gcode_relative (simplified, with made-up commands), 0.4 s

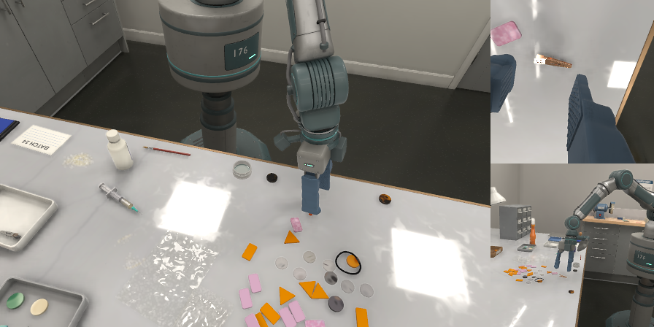R 679 -225 52, 18 13 -98, -38 92 5, 56. Camera 866 -615 563, -49 45 -75, 66 76 2

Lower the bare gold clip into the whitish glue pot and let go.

G91 G1 X6.1 Y3.4 Z-28.3 A0.0 B0.1 C0.6 S56.2
